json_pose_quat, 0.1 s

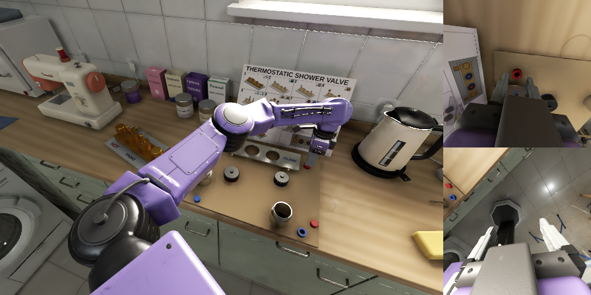R 354 -235 268, 0 0 -100, 0 -100 0, 94. L 668 189 57, 0 0 -100, -92 -39 0, 37. Base. Head 47 46. Camera 105 59 605, 47 51 -72, 74 -68 0
{"right": {"position": [0.354, -0.235, 0.268], "rotation": [0.001, -1.000, -0.001, -0.001], "gripper": 0.094}, "left": {"position": [0.668, 0.189, 0.057], "rotation": [0.001, 0.833, -0.553, 0.001], "gripper": 0.037}, "base": [0.000, 0.000, 0.000], "head": [0.826, 0.798]}

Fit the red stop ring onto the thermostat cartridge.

{"left": {"position": [0.668, 0.189, 0.045]}}
